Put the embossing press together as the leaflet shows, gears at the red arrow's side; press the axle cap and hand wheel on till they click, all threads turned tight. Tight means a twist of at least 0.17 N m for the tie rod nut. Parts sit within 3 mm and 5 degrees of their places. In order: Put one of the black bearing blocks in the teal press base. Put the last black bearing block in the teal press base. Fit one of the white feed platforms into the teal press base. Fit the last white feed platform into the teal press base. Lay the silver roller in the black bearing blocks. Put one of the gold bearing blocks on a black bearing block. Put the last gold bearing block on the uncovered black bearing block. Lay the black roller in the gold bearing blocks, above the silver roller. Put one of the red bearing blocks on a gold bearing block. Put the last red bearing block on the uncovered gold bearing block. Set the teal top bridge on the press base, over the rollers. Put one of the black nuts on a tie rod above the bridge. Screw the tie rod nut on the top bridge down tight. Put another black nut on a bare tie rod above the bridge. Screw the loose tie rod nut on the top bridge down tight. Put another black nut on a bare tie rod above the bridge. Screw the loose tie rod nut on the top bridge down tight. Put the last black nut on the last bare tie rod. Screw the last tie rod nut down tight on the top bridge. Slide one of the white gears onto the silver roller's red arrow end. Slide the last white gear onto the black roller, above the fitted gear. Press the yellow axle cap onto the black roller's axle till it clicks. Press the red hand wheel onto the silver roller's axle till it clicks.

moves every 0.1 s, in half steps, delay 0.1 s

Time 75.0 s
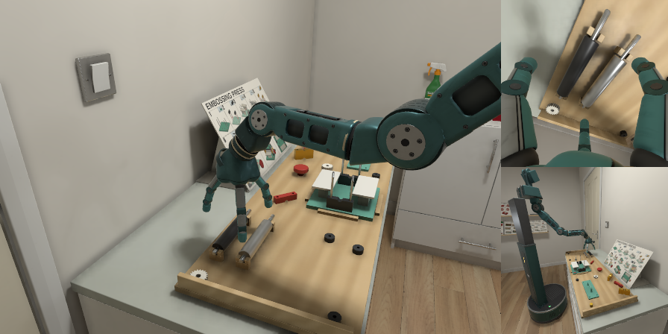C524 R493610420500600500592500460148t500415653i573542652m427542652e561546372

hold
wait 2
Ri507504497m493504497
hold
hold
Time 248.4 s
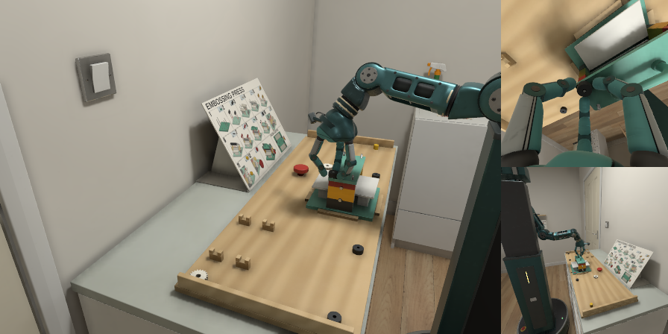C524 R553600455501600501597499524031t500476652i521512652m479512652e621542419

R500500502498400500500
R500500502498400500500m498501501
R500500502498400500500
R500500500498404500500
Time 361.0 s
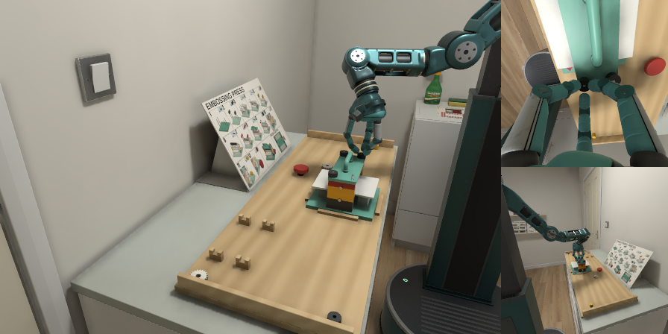C524 R579598485500600500448500586015t500484652i514508652m486508652e635530493

R500512502502542500500
R502508502500584500500
R502508502500602500500t500502499i499499499m503498499
R502508500500604500500t500505498i494497497m506496497
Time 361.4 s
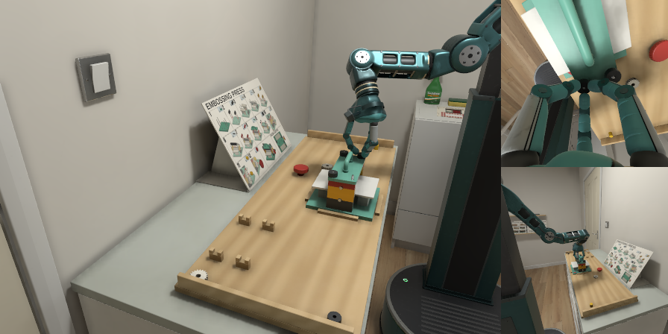C524 R579598485500600501496499600015t500484652i513508651m487508652e643536493

R500508500500604500500
R500506500500606500500
R502506500500606500500
R502508500500606502500t500504498i495497498m506497497
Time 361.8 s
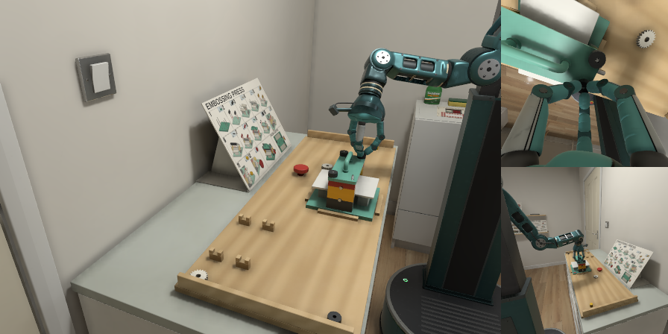C524 R579598485501600501567499574011t500486651i511506650m488507651e656543491

R500508500500606502500t500505498i494497498m507496497
R500506498500598502500t500505498i493496497m508495496
R498498498500560502500
R498492498500516502500
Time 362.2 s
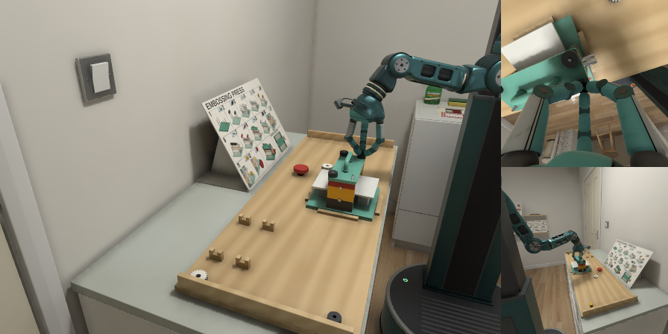C524 R580598485501600500598499519009t500487651i511506651m488507651e662546487

R498492500500462500500t500502499i496498498m505497497
R498492500500420500500i497498498
R498494500500400502500t500501499m503498498
R500498500498396502500t500500501i499500500m501499500
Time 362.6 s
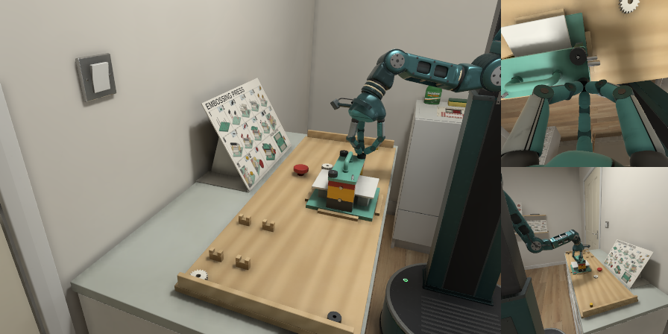C524 R579597485501600501578499563003t500489650i508505649m492505649e658544490

R498500502498398500500t500495503i505503503m494503503
R498500502500398500500
R498500500500396500500
R498500500498398500500m498501501
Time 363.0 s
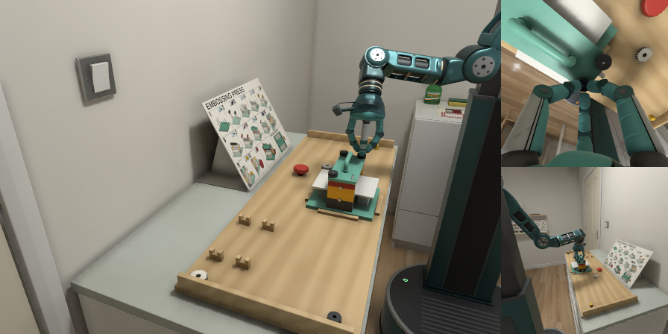C524 R579597485500600501510499599014t500484653i513507652m487508652e647538493

R500498500498398500500
R500500500500406498500
R500508498500442498500
R500514498500486500500
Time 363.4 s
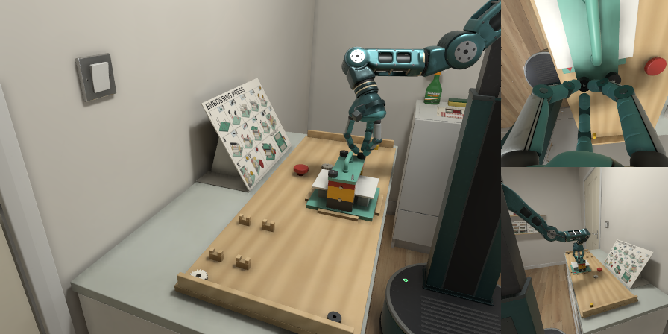C524 R579598485500600500449500586015t500484653i513508652m486508652e635530493

R500512500500540500500
R502508502502584500500i501501501
R502508502502602500500i502501501
R502508500500606500500
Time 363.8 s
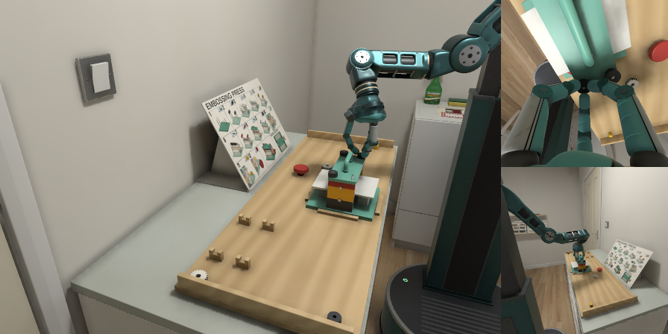C524 R579598485500600501496499600015t500484653i513507652m486508652e643536493

R502508500498606500500i502501501
R502508500498606500500t500501499
R502508500500604500500
R502506500502606500500t500501500
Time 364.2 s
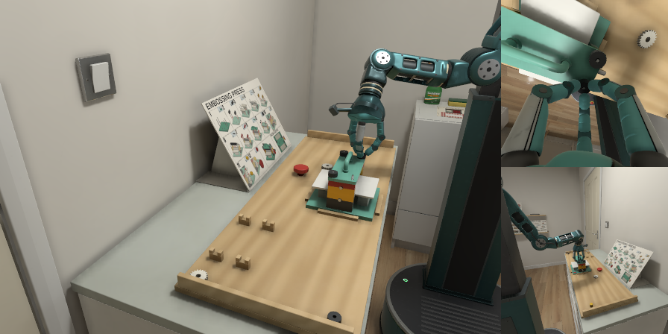C524 R579599485501600500567499574016t500484652i514508652m486508652e656543491

R500506500502606502500i501500501
R500504500500598502500t500502500m500500501
R500496500500562502500
R500490500500516502500
